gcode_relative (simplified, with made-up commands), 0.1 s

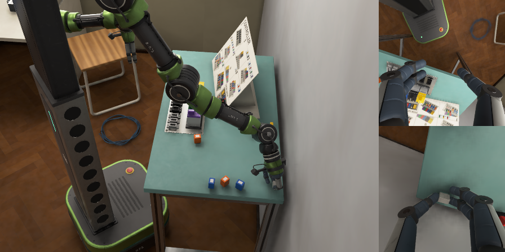R 434 -645 25, 12 -8 -99, 22 97 -5, 17, tips 0 -13 146, 12 23 147, -12 18 147. L 258 153 200, 2 -7 -100, 40 91 -5, 61, tips 0 39 146, 12 -39 147, -12 -39 147. Base. Camera -328 -1217 1303, 37 57 -73, 84 -54 1

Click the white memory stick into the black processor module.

T1 G91 G1 X0.0 Y0.0 Z0.0 A0.0 B0.0 C0.0 S0.7
T1 M100 (middle) 0.0 -1.2 0.5
T2 G91 G1 X0.0 Y0.0 Z0.0 A0.0 B0.0 C0.0 S60.8
